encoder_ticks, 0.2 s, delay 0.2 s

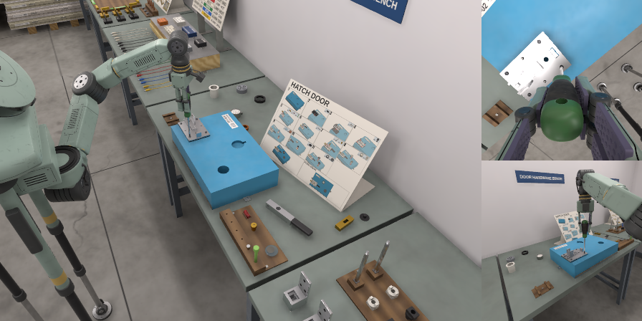R joints -67 113 69 83 68 112 17, 696 184 259, 0 0 -100, -66 -75 0, 30. Torso joints 608. Base. Camera 349 -979 1042, 33 67 -67, 89 -45 0
1281,3329,2831,2991,2824,3323,2247,30,608,0,0,2048

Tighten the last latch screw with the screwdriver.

1283,3325,2827,2991,2828,3328,2461,1,608,0,0,2048
